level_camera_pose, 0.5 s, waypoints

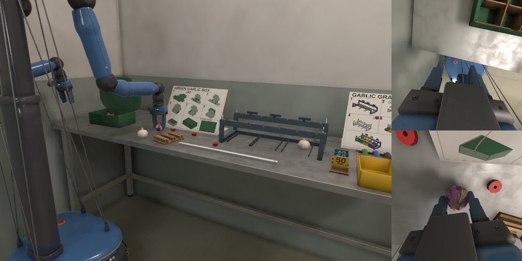R -213 404 1518, 1 100 3, 97 0 -25, 47. L -768 269 1568, 9 98 18, 90 0 -43, 55. Base. Camera 435, 0 27 96, 100 -1 0
R447601629501600503597500475047 L308567642509598518590500457055 B500500500

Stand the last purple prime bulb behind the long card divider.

R444586631501600504598500480045
